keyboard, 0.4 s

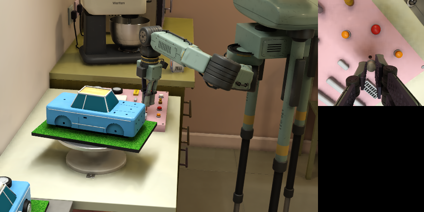R -11 732 1819, -3 100 2, 67 3 -74, 14. Base. Camera 1662, 2 38 92, 100 -5 0

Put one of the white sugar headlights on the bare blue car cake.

> d8 r37 s61 i7 q4 j12 x14
